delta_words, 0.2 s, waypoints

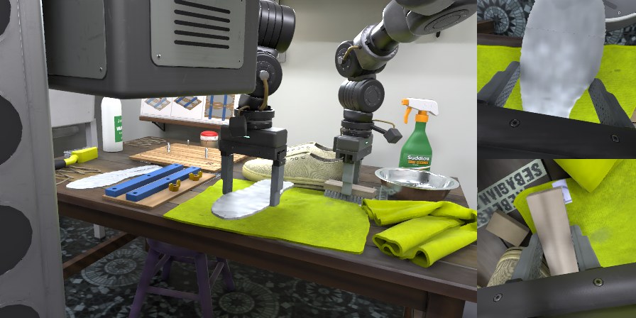R 266 257 828, 0 100 0, -57 0 -82, 36. L 30 220 649, 0 100 0, -84 0 54, 88. Base. Camera 291, 1 24 97, 100 -4 0

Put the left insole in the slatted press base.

R right 1 up 12 near 1 tipaway 0 close 36 L left 10 up 5 away 10 tipaway 0 close 10 B500500500
